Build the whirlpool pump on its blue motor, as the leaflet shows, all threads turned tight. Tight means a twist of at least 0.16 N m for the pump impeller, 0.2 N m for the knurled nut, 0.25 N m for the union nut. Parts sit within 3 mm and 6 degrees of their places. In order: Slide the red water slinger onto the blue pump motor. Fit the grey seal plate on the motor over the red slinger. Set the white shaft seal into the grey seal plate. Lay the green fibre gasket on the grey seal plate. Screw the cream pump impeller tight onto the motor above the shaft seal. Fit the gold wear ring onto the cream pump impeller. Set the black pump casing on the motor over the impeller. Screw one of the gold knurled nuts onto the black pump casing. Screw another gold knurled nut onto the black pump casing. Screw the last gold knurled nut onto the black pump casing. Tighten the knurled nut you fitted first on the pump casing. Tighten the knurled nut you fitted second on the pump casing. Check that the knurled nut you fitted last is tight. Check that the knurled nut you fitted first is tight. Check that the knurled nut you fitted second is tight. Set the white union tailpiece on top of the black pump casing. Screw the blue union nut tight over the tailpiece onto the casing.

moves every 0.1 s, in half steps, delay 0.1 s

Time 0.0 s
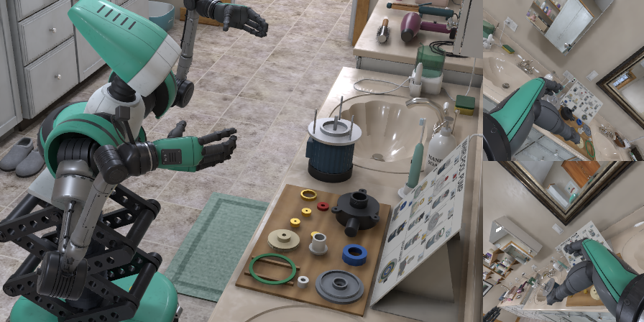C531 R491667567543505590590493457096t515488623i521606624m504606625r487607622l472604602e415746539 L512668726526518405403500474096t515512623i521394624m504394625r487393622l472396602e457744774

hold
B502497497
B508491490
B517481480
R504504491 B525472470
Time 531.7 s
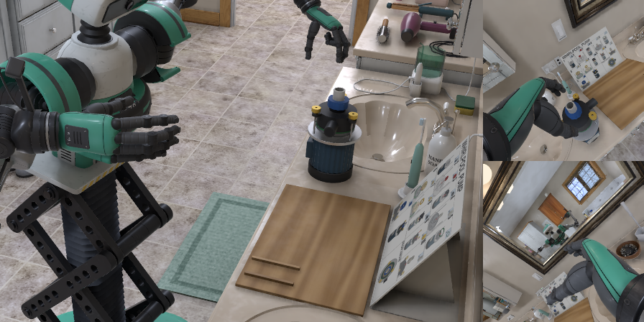C531 R472618490573504568568493427096t515488623i521606624m504606625r487607622l472604602e386694501 L567675696502595470414517548080t515501625i524406626m506406626r490460566l479461559e465643730

L479492513487464505500
L479490513487464505500
L479492513487464505500
L479492513487464505500
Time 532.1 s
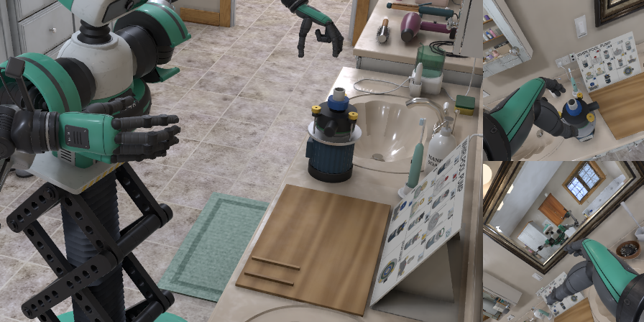C531 R472618490573504568568493427096t515488623i521606624m504606625r487607622l472604602e386694501 L563674699507592462404517522080t515501625i524406626m506406626r490460566l479461559e454640730

L479492513487464505500
L477490512487464505500
L477490512487464505500
L477492512487464505500e460472482
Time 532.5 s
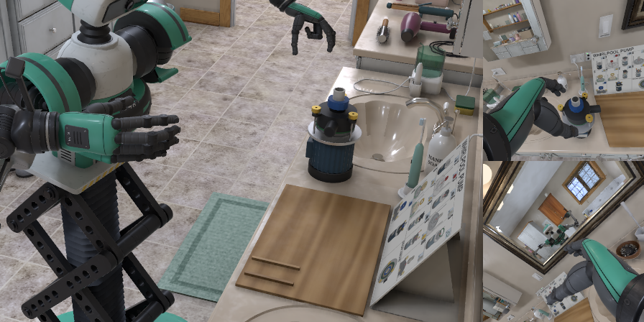C531 R472618490573504568568493427096t515488623i521606624m504606625r487607622l472604602e386694501 L559672701515589456401514496080t515501625i524406626m506406626r490460566l479461559e445634728

L479492513487464505500e462480483
L479492513487464505500e463482484
L478492510486464507500e465506491
L479492508486464507500e467542505
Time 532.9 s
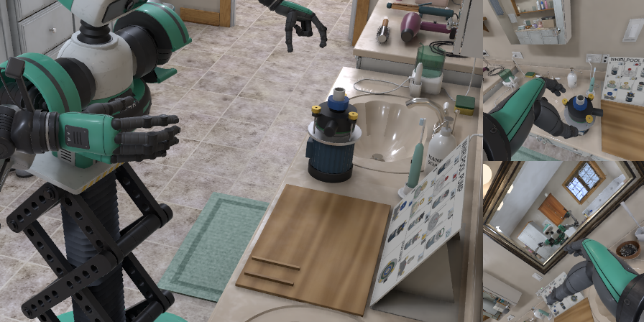C531 R472618490573504568568493427096t515488623i521606624m504606625r487607622l472604602e386694501 L555670703523585453405509469080t515501625i524406626m506406626r490460566l479461559e436629724

L481492509487466505500e475570513
L484492511489472504500e482564512
L488496508492478503500e490546507
L494498504497486503500e496526505
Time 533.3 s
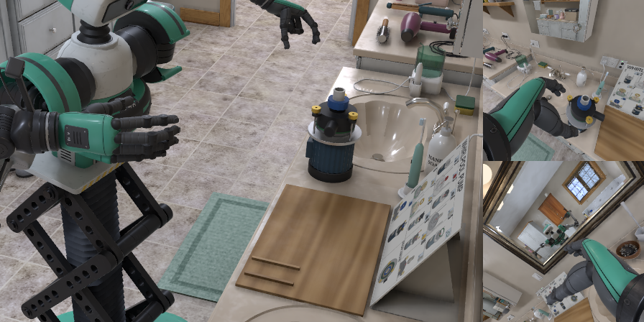C531 R472618490573504568568493427096t515488623i521606624m504606625r487607622l472604602e386694501 L551669705532581451415502448080t515501625i524406626m506406626r490460566l479461559e430641726

L497498501
hold
hold
hold
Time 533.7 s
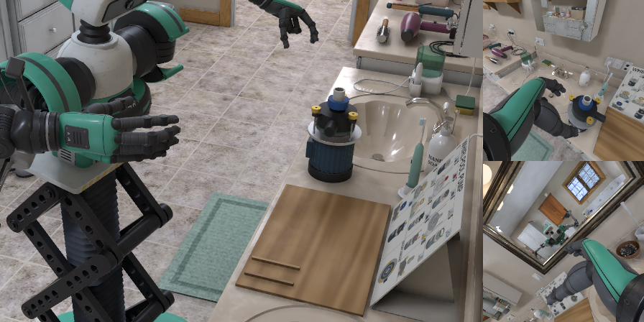C531 R472618490573504568568493427096t515488623i521606624m504606625r487607622l472604602e386694502 L550669705533581452416501445080t515501625i524406626m506406626r490460566l479461559e430643726

hold
hold
hold
hold
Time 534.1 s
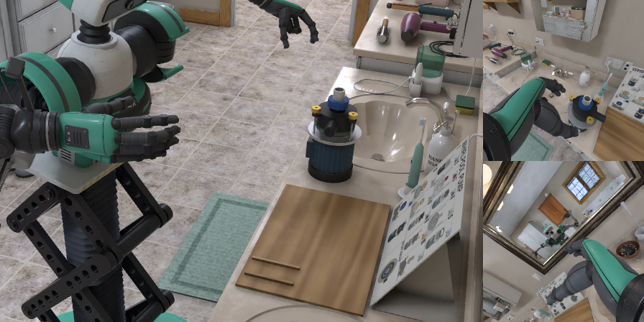C531 R472618490573504568568493427096t515488623i521606624m504606625r487607622l472604602e386694502 L550669705533581452416501445080t515501625i524406626m506406626r490460566l479461559e430642726

hold
hold
hold
hold
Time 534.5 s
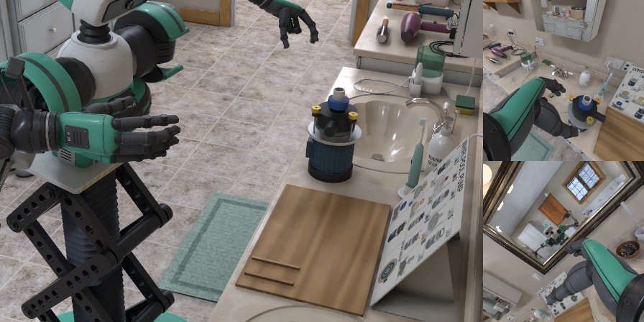C531 R472618490573504568568493427096t515488623i521606624m504606625r487607622l472604602e386694502 L550669705533581452416501445080t515501625i524406626m506406626r490460566l479461559e430642726

done
